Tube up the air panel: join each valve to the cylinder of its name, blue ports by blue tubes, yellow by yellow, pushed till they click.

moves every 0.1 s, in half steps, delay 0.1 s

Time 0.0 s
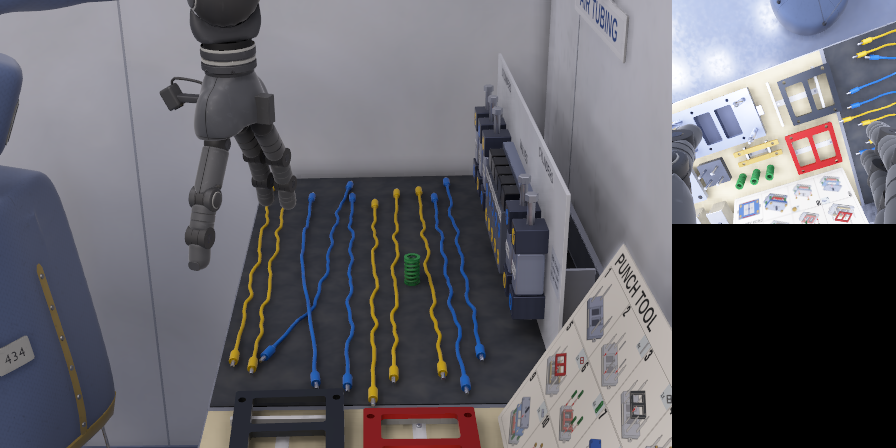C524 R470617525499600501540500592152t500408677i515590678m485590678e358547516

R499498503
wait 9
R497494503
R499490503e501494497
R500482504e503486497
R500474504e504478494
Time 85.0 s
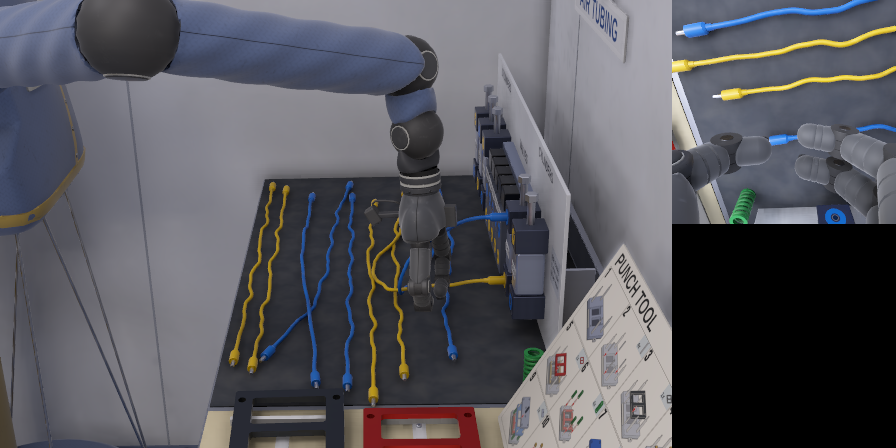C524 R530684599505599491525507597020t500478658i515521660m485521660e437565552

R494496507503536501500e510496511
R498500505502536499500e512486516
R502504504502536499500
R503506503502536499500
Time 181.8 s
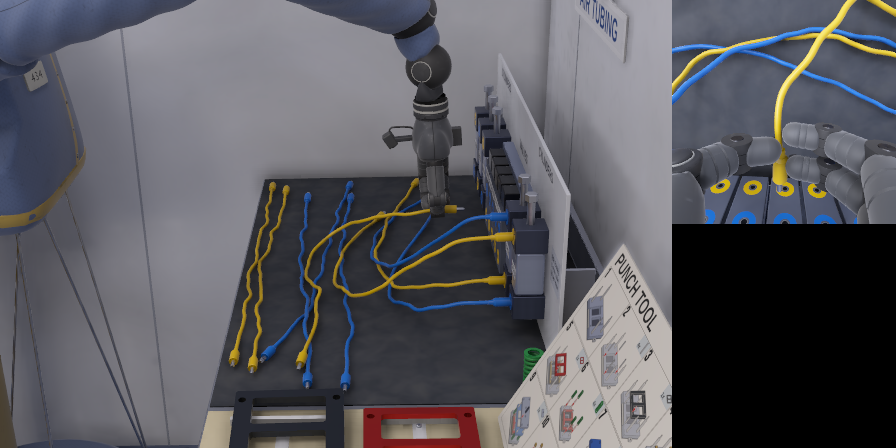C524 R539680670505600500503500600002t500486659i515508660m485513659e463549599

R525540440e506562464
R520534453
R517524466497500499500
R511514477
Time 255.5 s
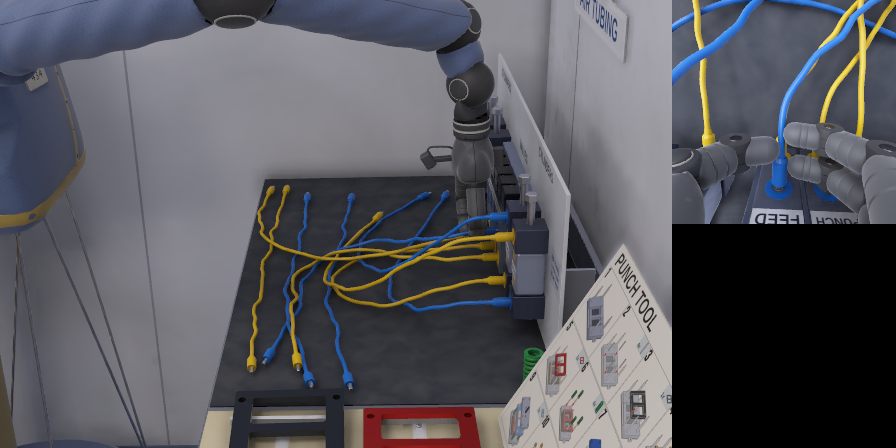C524 R553681652504600500502500600004t500485659i515509661m485514660e463559592

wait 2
R499496503t500504498
hold
R499494503
hold
R499494503
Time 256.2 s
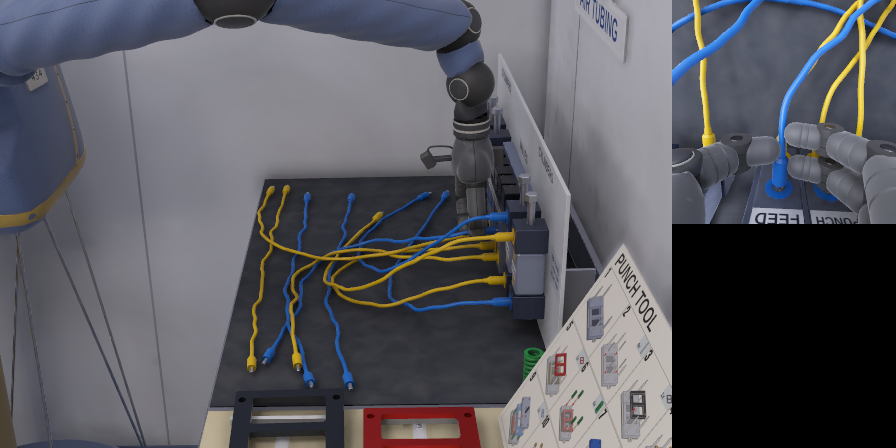C524 R553681652504600500502500600004t500485659i515509661m485514660e463559592

R501494502
hold
Rt500505497m500497498
Ri500496498
Rt500506497
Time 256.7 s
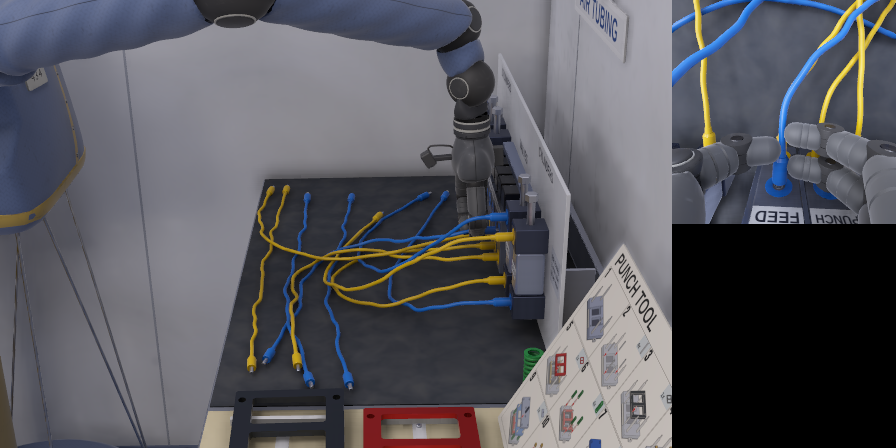C524 R553680652504600500502500600003t500486659i515509660m485514660e463559593

Rt500507496i500495497m500495498
R504496500t500511494i500492495m500492496
R509494500t500513492i500489494m500490495e505502511
R513494500t500513492e506504513
R518496501m500489494e507506515
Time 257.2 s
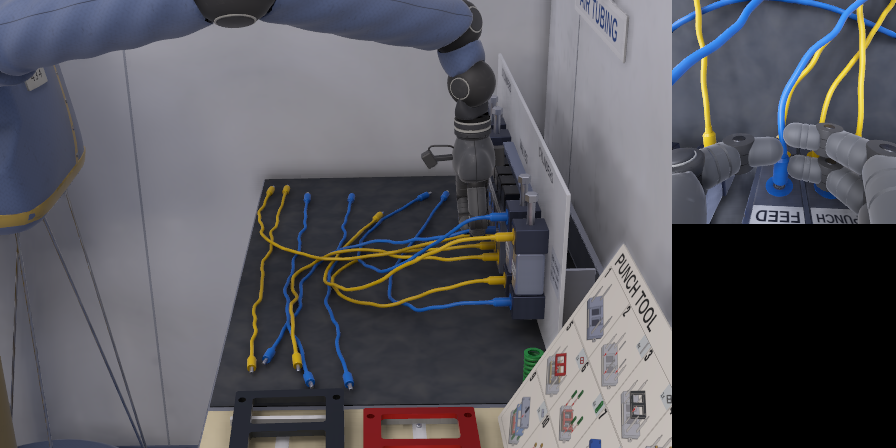C524 R554680652504600500502500600000t500488658i515508659m485514660e464559593

R522498501e508506516
R524496500
R519496502
Rm500489495
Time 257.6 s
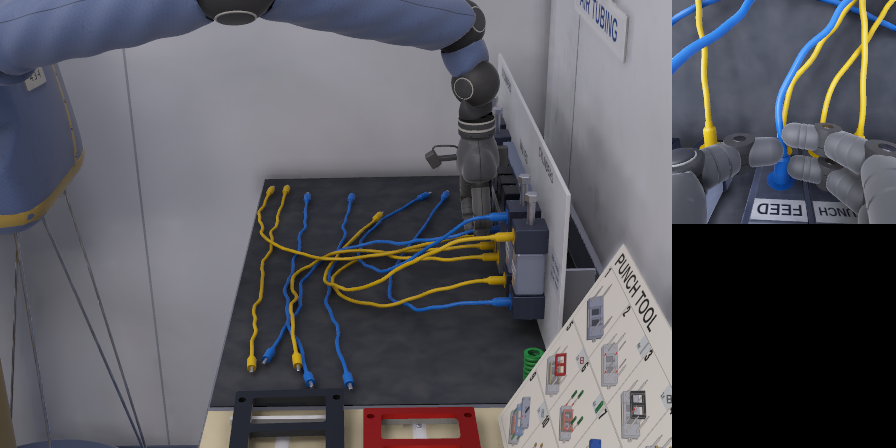C524 R555681652504600500502500600000t500488658i515507659m485514660e464559595

R510496502
R502496504
R497496503500500500500
R495496503
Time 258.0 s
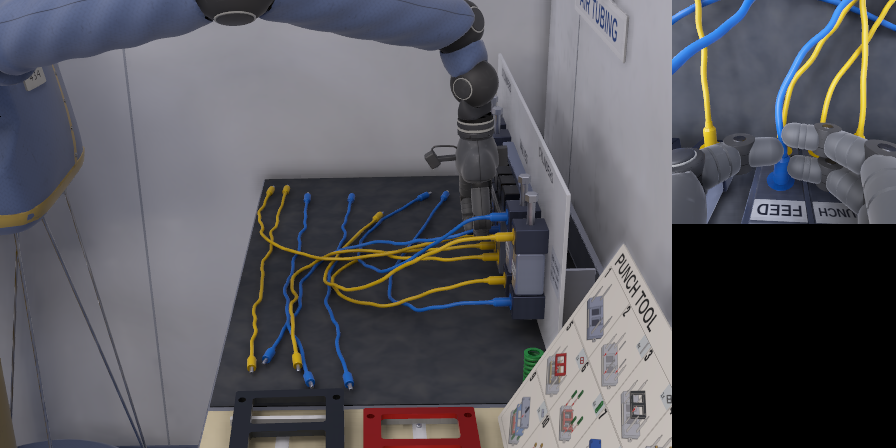C524 R555681652505600500502500600000t500488658i515507659m485513660e464559594

R495494504
hold
R495496504
Rt500513492
